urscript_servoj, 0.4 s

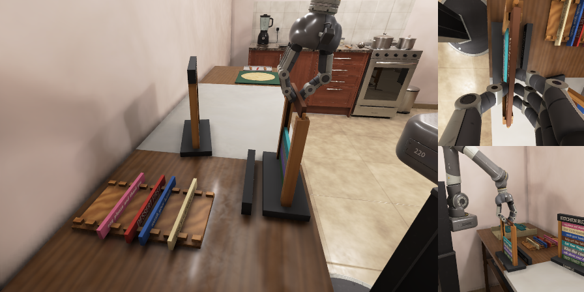R joints -5 -6 -64 135 -15 50 -54, 252 -311 293, 12 -4 -99, 94 -31 13, 5, tips 0 -16 176, 30 13 178, 0 13 177, -30 12 178. Torso joints 847. Base. Camera 538 225 463, -13 -85 -51, -99 15 0
servoj([-0.0805, -0.1116, -1.1187, 2.3527, -0.2540, 0.8650, -0.9348])
rq_move(247)
set_thumb([0.000, -0.016, 0.176])
set_index([0.030, 0.013, 0.178])
set_middle([0.000, 0.013, 0.177])
set_ring([-0.030, 0.012, 0.178])
set_torso([0.847])
set_base([0.000, 0.000, 0.0000])

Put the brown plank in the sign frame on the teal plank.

servoj([-0.0448, 0.1369, -1.1733, 2.3958, 0.1790, 0.7488, -1.2940])
rq_move(255)
set_thumb([0.000, -0.001, 0.170])
set_index([0.030, 0.006, 0.175])
set_middle([0.000, 0.007, 0.175])
set_ring([-0.030, 0.005, 0.175])
set_base([0.000, 0.000, -0.0001])
